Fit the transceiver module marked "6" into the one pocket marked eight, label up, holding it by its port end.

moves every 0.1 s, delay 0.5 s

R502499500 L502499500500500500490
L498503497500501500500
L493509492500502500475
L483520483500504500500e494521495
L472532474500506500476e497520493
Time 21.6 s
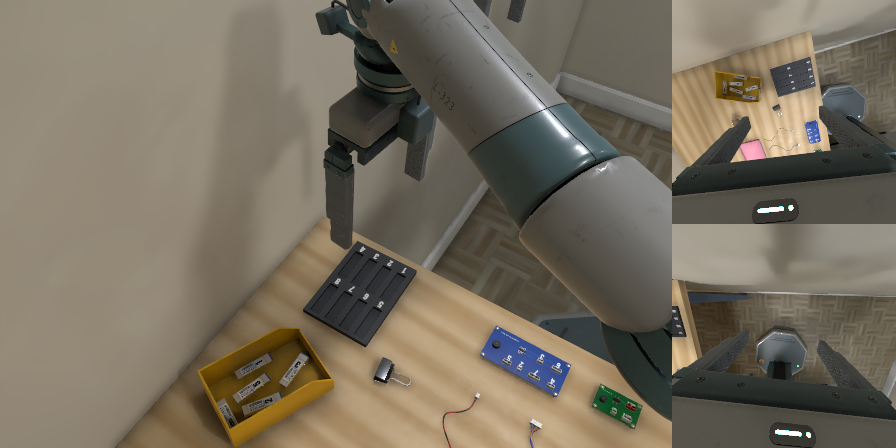C550 R575648480500600500566500575128e643576532 L516632365500600500566500575128e561580295

L464541466500508500500e496526492
L460545462500508501477
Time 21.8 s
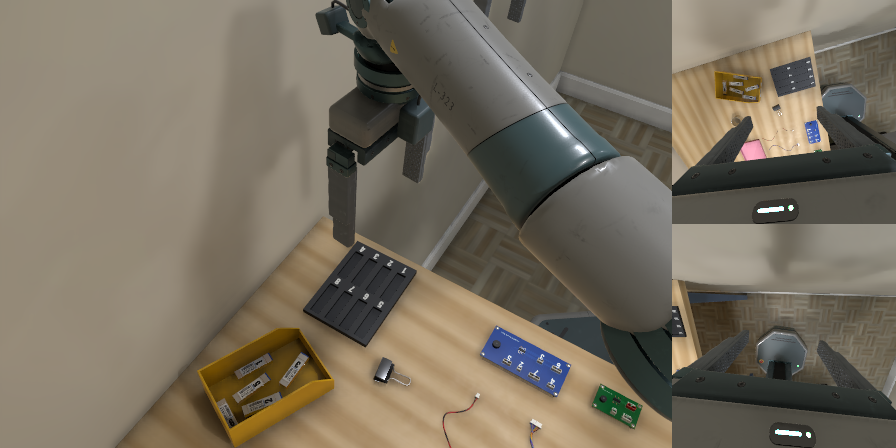C550 R575648480500600500566500575128e643576532 L517632365500600500566500575118e561580295

L459547461499509501500
L459548461499509501477
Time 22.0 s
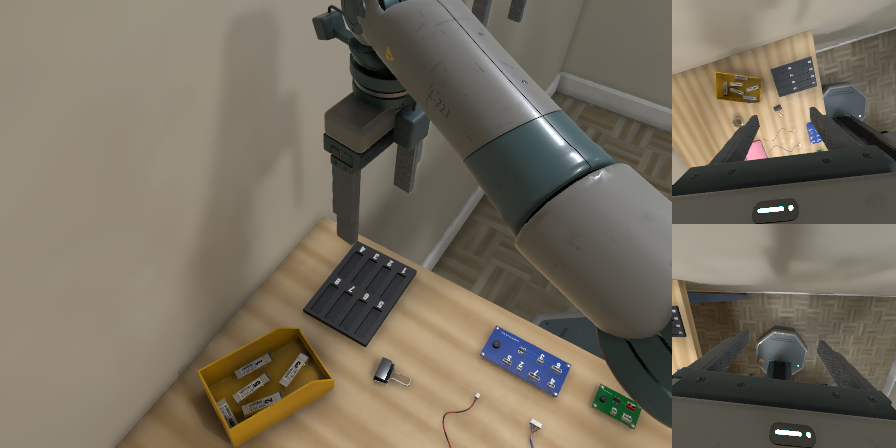C550 R576648480500600500566500575128e643576532 L516633365500600500567500574095e561581294

L458548460499509501500
L459548460499509501476
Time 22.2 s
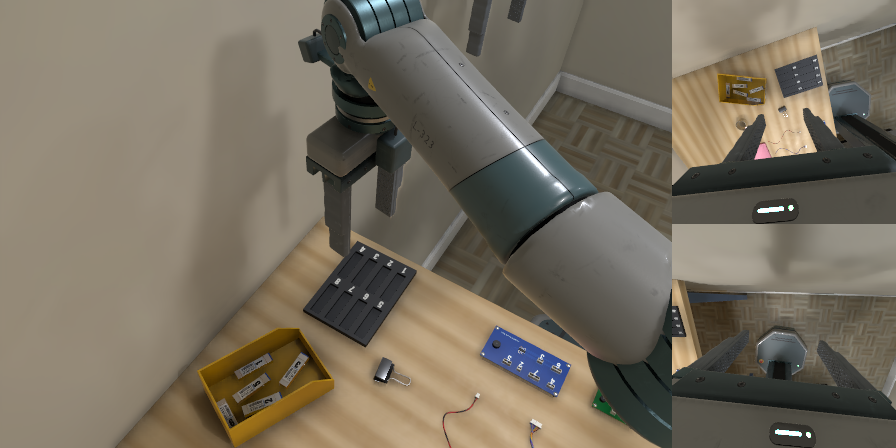C550 R575648480500600500566500575128e643576532 L510639360501600500570499572071e560585293

L459549461499509501500
L460550462499509502500
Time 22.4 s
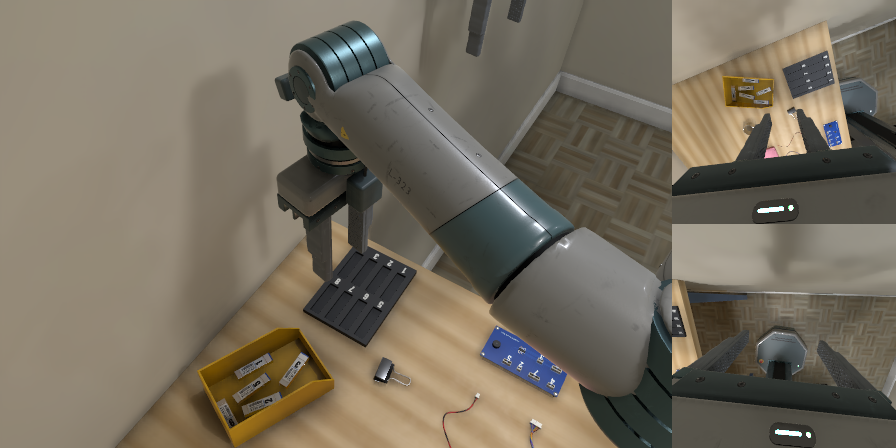C550 R575648480500600500566500575128e643576532 L503646354501600501573499568048e560590292

L466551467499508502500
L473551473499507501500
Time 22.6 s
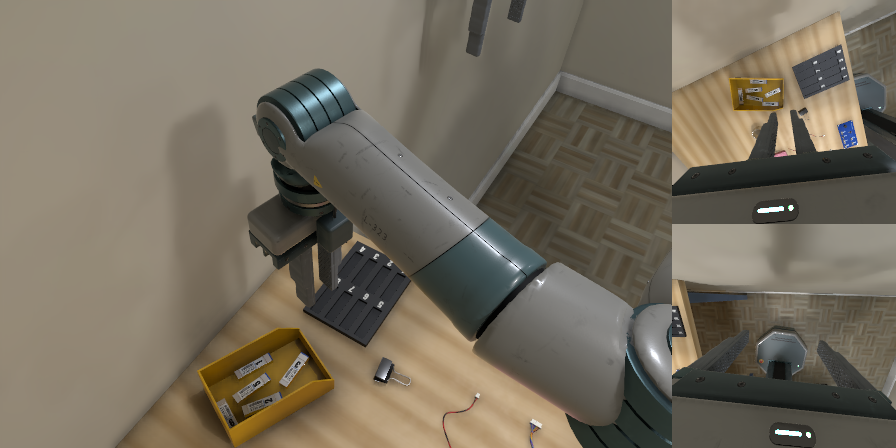C550 R575648480500600500566500575128e643576532 L496654348501600501577499564025e558595291

L482542481499505501500
L490530489
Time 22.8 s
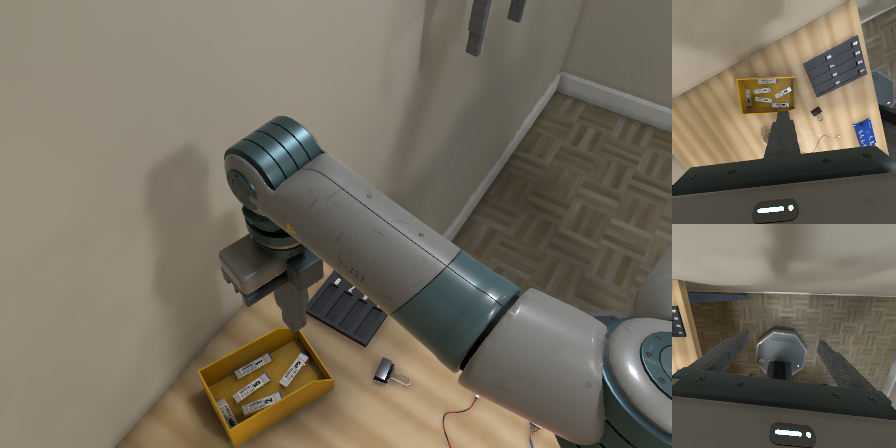C550 R575648480500600500566500575128e643576532 L489662342501600501580499560000e557600290

L496516494
L500507497
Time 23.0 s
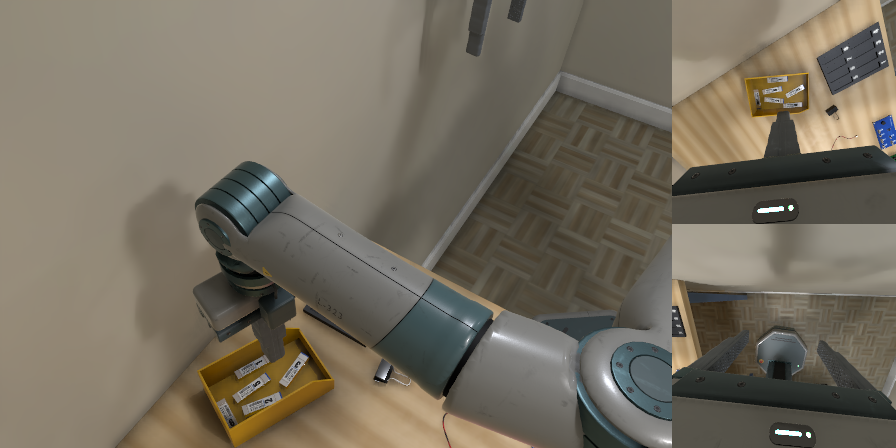C550 R575648480500600500566500575128e643576532 L482670336501600501583499556000e555605291

hold
hold
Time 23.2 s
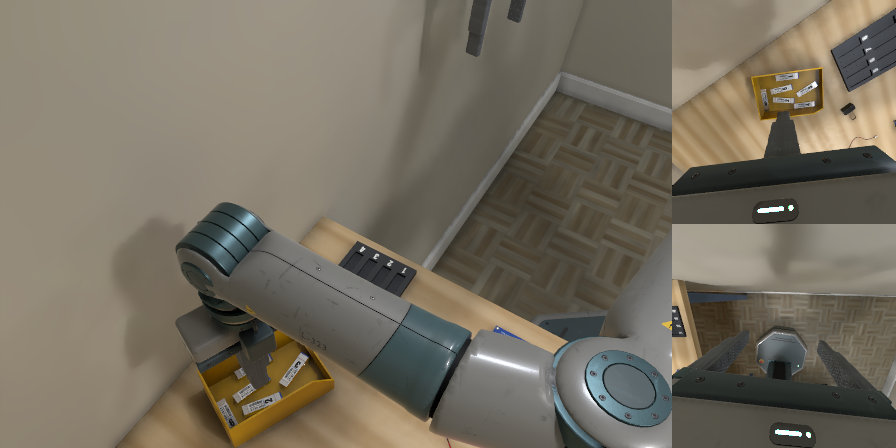C550 R575648480500600500566500575128e643576532 L478679332501600501585499553000e554609292

hold
hold
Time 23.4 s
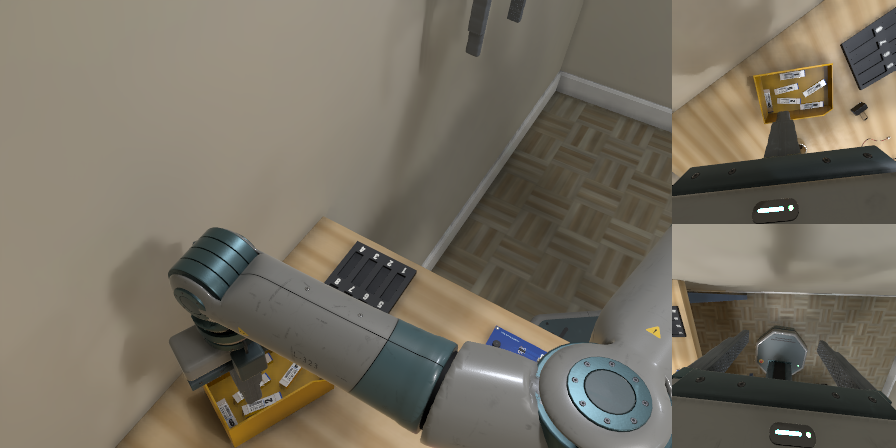C550 R575648480500600500566500575128e643576532 L476684330501600500585499552000e552613293

hold
hold
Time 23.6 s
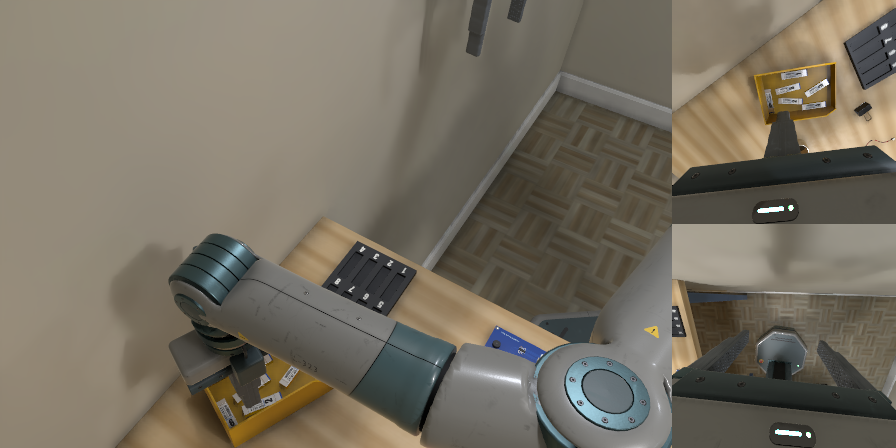C550 R575648480500600500566500575128e643576532 L475685330500600500586500552000e552613293

L504497500
hold
hold
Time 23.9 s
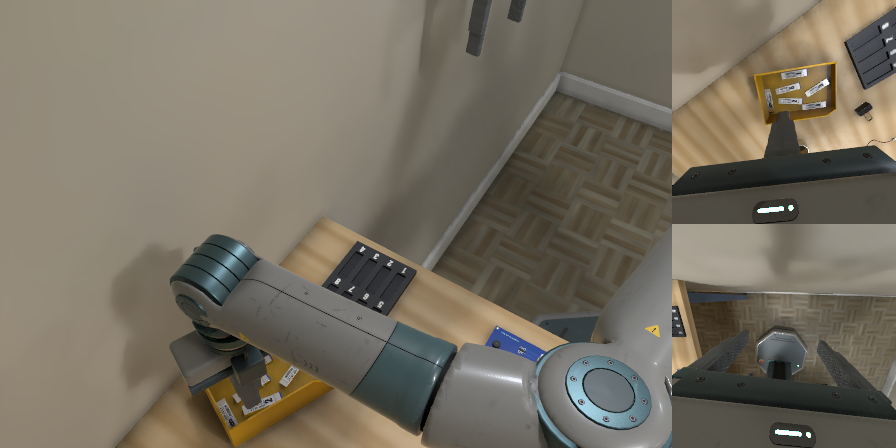C550 R575648480500600500566500575128e643576532 L475685330500600500586500552000e552613293

hold
hold
hold
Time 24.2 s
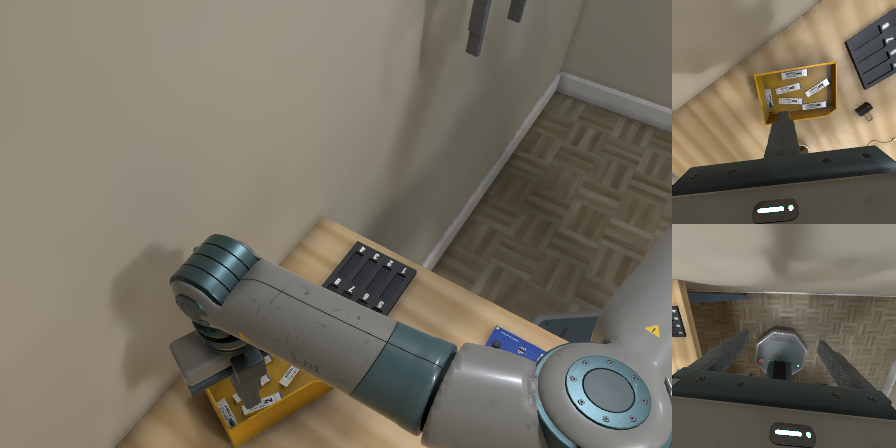C550 R575648480500600500566500575128e643576532 L475685330500600500586500552000e552613293

hold
hold
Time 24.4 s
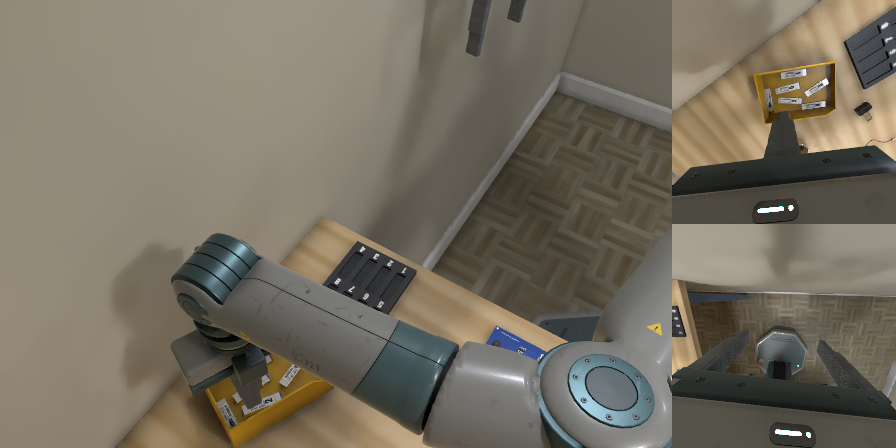C550 R575648480500600500566500575128e643576532 L476685330500600500586500552000e553612292

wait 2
L500506499
L497515497
L494528495
L491536494
L492534495500500499500
L494527496
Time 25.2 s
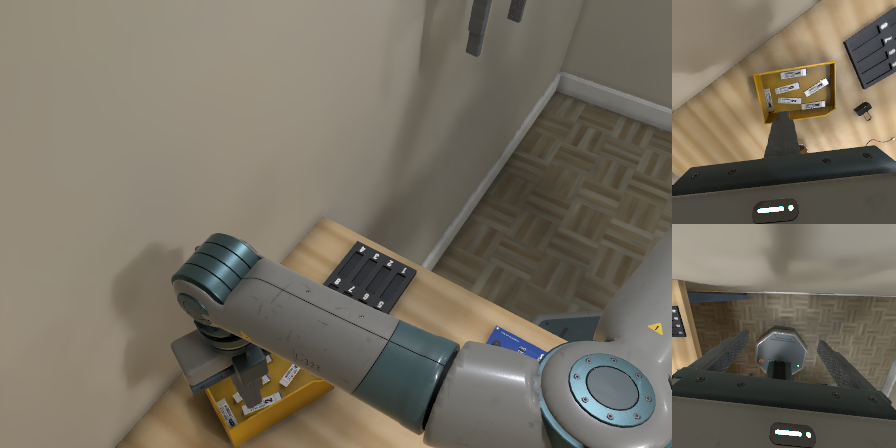C550 R575648480500600500566500575128e643576532 L476685330500600500586500552000e553612292

L496518497
L499512498
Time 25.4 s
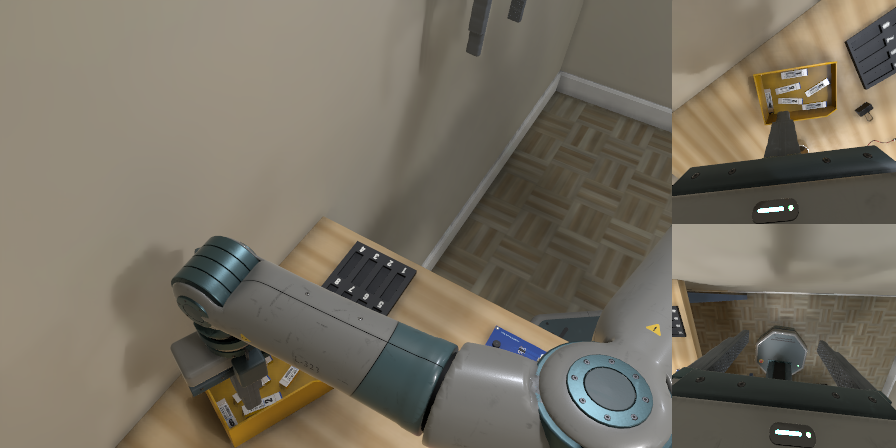C550 R576648480500600500566500575128e643576532 L475686330500600500586500552000e552613293

hold
L504502501
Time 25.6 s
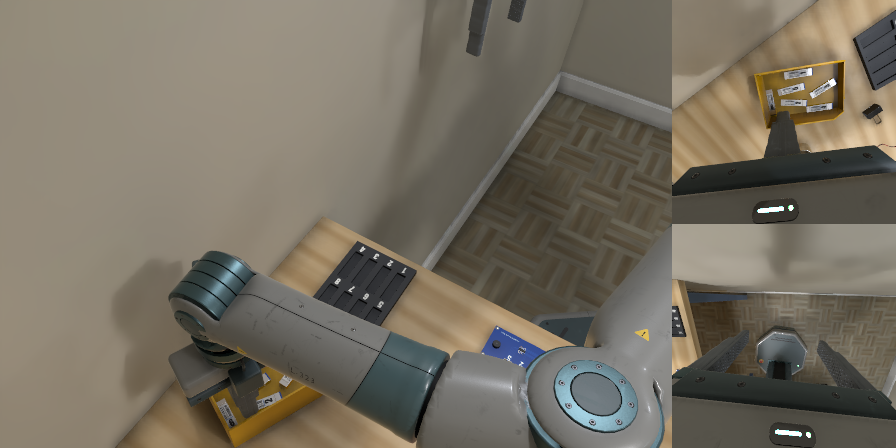C550 R575648480500600500566500575128e643576532 L474692329500600500585500552000e551617293

L505500502
L506500503
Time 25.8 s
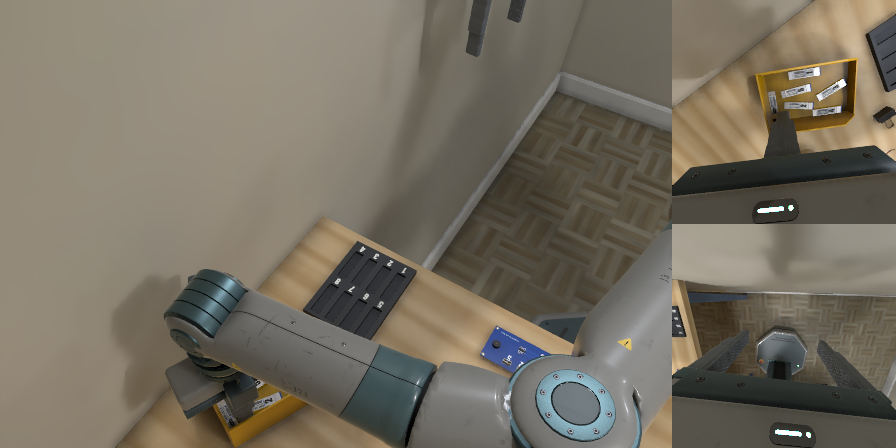C550 R575648480500600500566500575128e643576532 L472697328501600501585499552000e550622295

L506500504
L506500504
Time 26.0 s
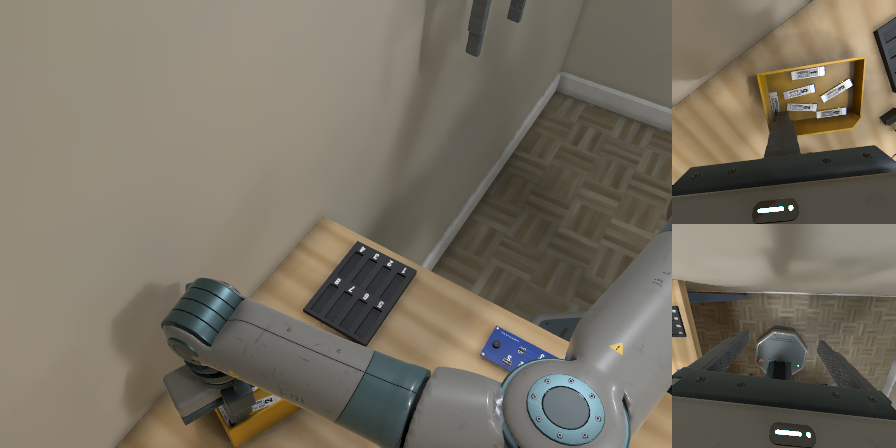C550 R575648480500600500566500575128e643576532 L471700328501600500585499552000e549624295

L506500504
L506500504
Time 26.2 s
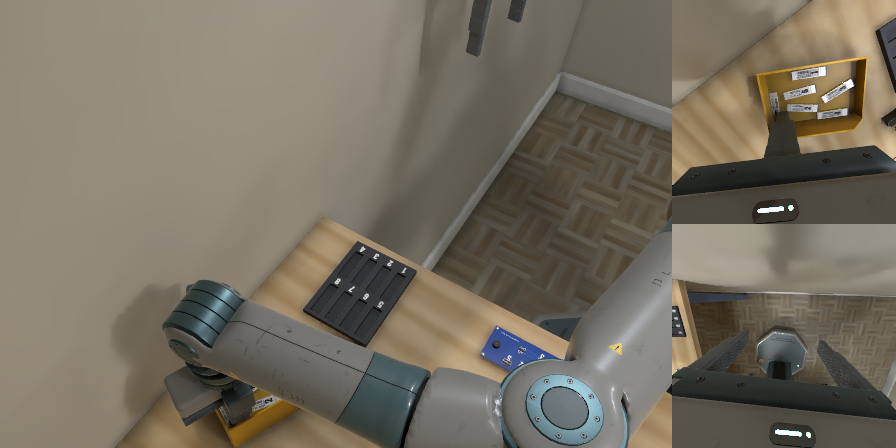C550 R575648480500600500566500575128e643576532 L471700328501600500585499552000e549625295

L507500504
L507500504
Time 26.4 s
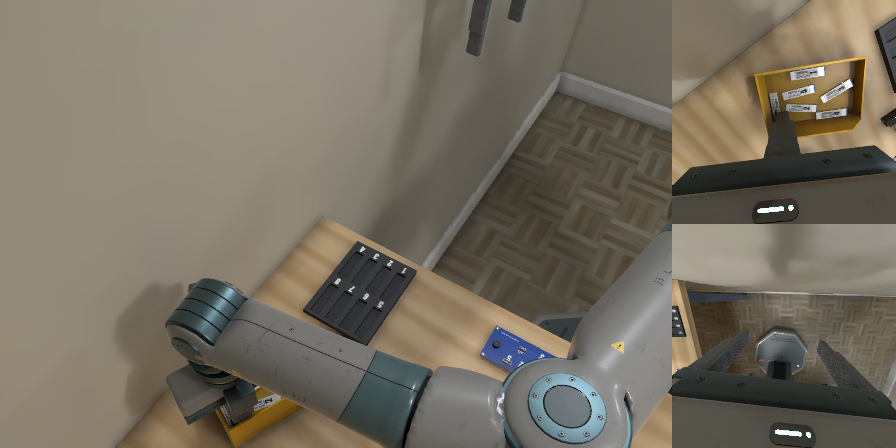C550 R575648480500600500566500575128e643576532 L472700328501600500585499552000e550624295

L507500504
L506500504
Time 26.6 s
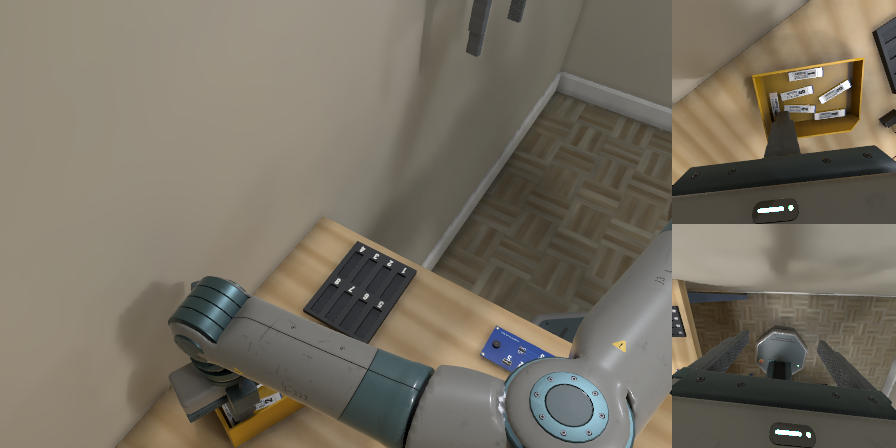C550 R575648480500600500566500575128e643576532 L472700329501600500586499552000e550623295

L507500504
L506500504
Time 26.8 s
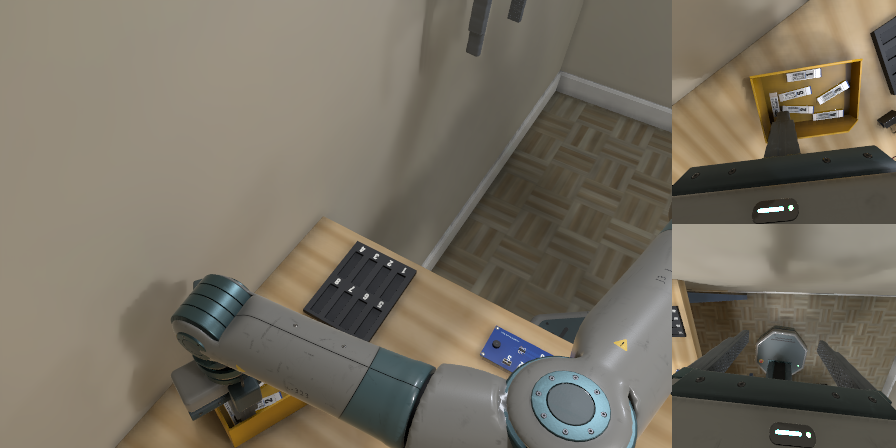C550 R575648480500600500566500575128e643576532 L473700329501600500585499552000e550622295

L505500503499500503500
L504500503497500506500
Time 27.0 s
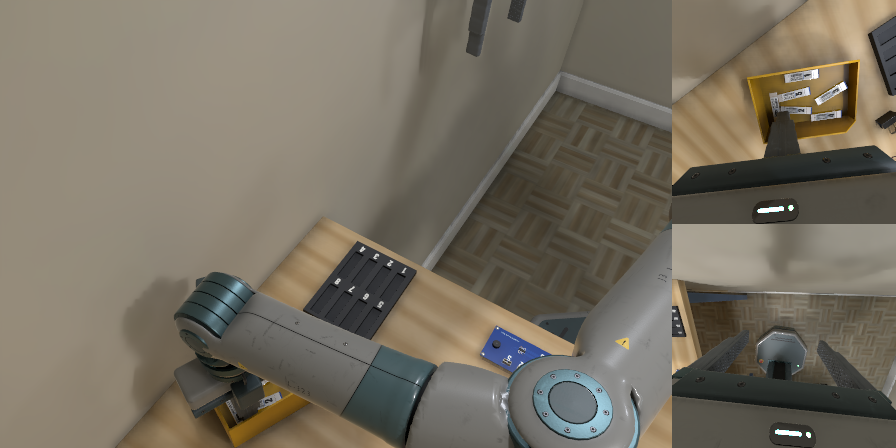C550 R575648480500600500566500575128e643576532 L474700330501600500585499552000e550621294

L503500504496500506500
L501500504497500505500
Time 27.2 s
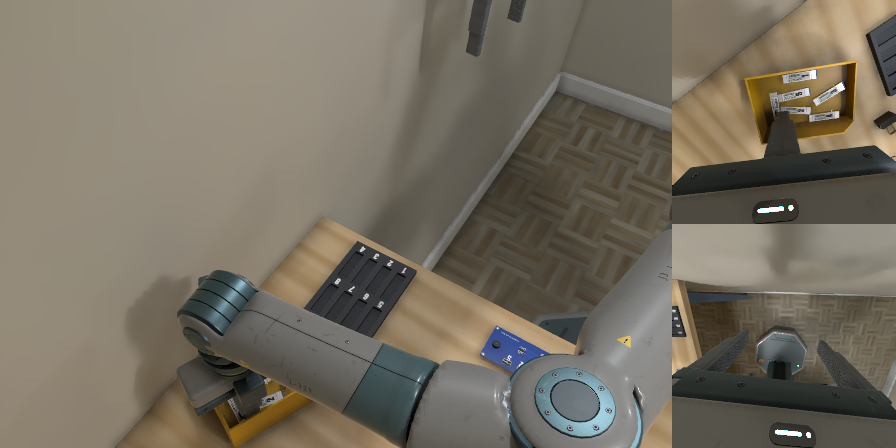C550 R575648480500600500566500575128e643576532 L474700331501600500586499552000e550621294

L500500505
L499500504
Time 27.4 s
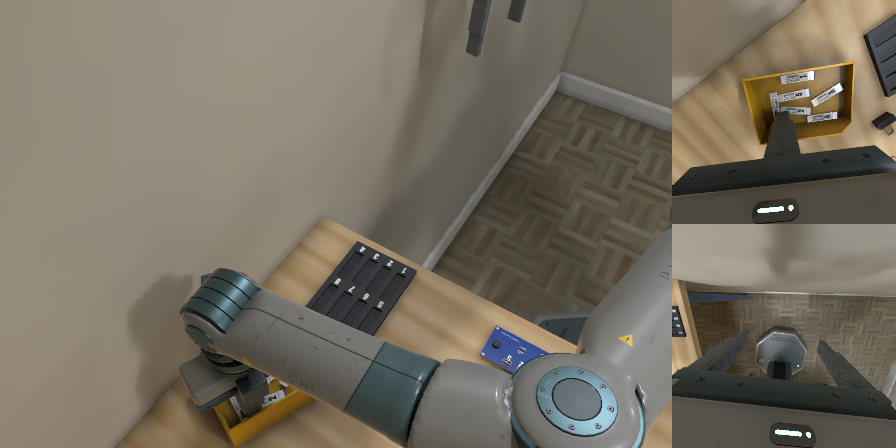C550 R575648480500600500566500575128e643576532 L475700331501600500585499552000e551620294

L499499503
L500497501
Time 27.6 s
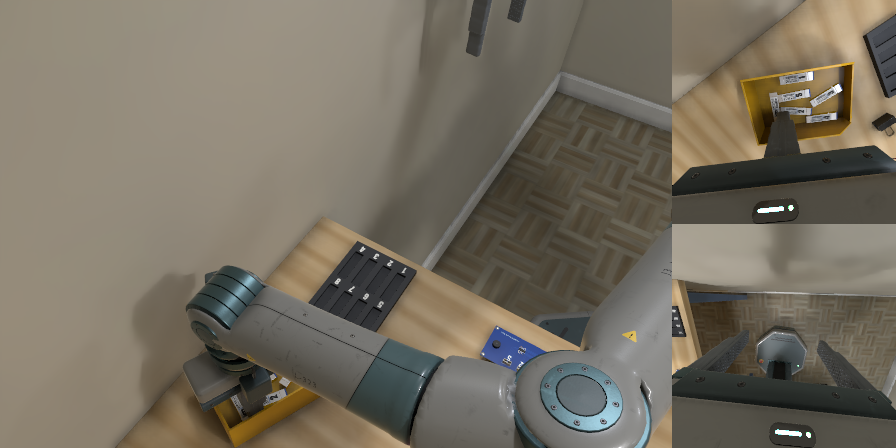C550 R575648480500600500566500575128e643576532 L475700332498600499585502552000e551617293

L499496493502500497500
L498496486504500494519
